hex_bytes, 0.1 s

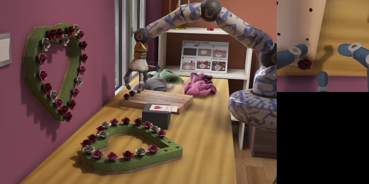R -3 421 1593, -9 100 3, -67 -4 -74, 55, tips 0 -35 146, 31 18 147, -31 17 147. Base. Camera 529, 0 27 96, 100 -1 0

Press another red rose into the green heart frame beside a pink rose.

70975280E7FE8118479CC800800800800800800800800800800800800
